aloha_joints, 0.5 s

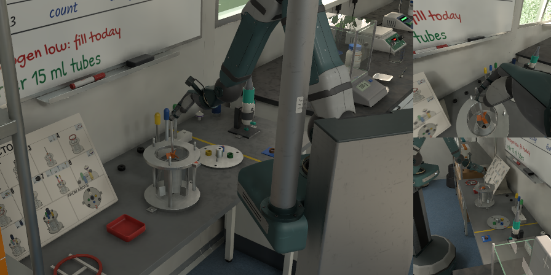R joints -24 21 134 -31 59, 528 252 288, 23 67 -71, 95 -33 0, 0, tips 16 38 124, 16 55 125, 6 45 63. Torso joints 747. Base. Camera -896 620 956, 85 -28 -45, -30 -95 2
[-0.424, 0.374, 2.338, -0.539, 1.033, 0.00, 0.016, 0.038, 0.124, 0.016, 0.055, 0.125, 0.006, 0.045, 0.063, 0.747, 0.000, 0.000, 0.000]

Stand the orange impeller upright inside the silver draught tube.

[-0.420, 0.464, 2.327, -0.596, 1.026, 0.00, 0.017, 0.045, 0.122, 0.017, 0.048, 0.122, 0.006, 0.044, 0.063, 0.747, 0.000, 0.000, 0.000]
